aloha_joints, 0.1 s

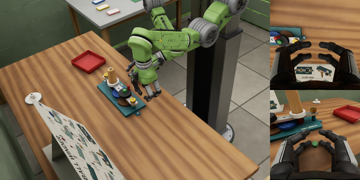R joints -74 -37 34 76 78 107 -17, 358 -77 879, 87 -33 -36, -35 -93 0, 22, tips 18 -20 146, 18 18 146, -18 19 146, -18 -19 146. L joints 1 -23 71 66 64 -153 -26, 457 203 999, 0 0 -100, -1 100 0, 18, tips 18 17 131, 18 -17 130, -18 -17 130, -18 17 130. Torso joints 810. Base. Camera 907 908 1780, -37 -65 -67, -82 57 -10
[0.015, -0.400, 1.246, 1.154, 1.119, -2.666, -0.452, 0.14, 0.018, 0.017, 0.131, 0.018, -0.017, 0.130, -0.018, -0.017, 0.130, -0.018, 0.017, 0.130, -1.292, -0.639, 0.598, 1.327, 1.353, 1.874, -0.303, 0.17, 0.018, -0.020, 0.146, 0.018, 0.018, 0.146, -0.018, 0.019, 0.146, -0.018, -0.019, 0.146, 0.810, 0.000, 0.000, 0.000]

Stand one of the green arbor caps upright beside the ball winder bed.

[0.015, -0.400, 1.247, 1.154, 1.119, -2.666, -0.452, 0.14, 0.018, 0.017, 0.130, 0.018, -0.017, 0.130, -0.018, -0.017, 0.130, -0.018, 0.017, 0.130, -1.291, -0.637, 0.598, 1.326, 1.353, 1.876, -0.304, 0.32, 0.018, -0.027, 0.147, 0.018, 0.027, 0.147, -0.018, 0.029, 0.147, -0.018, -0.029, 0.147, 0.810, 0.000, 0.000, 0.000]
